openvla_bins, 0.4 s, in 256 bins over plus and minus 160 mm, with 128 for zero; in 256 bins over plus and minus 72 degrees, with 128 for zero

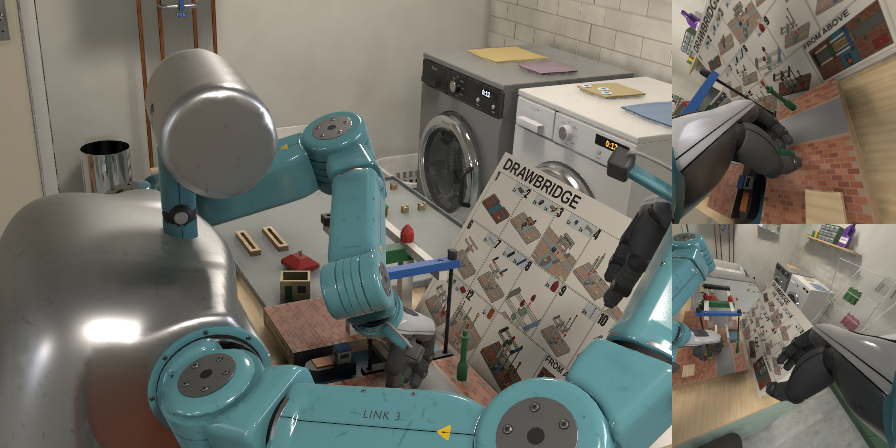R 283 60 836, -36 79 50, 39 -36 85, 32, tips 15 23 124, 21 70 125, 4 70 125. L 92 209 1094, -4 88 47, -62 35 -71, 22, tips 16 -26 125, 21 -62 125, 3 -64 126. Base. Camera 673, 1 -92 -39

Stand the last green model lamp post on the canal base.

128 128 128 128 128 128 85 128 128 128 128 128 128 128 128 128 124 125 129 120 129 126 54 128 124 128 128 127 128 129 128 128 128 128 128
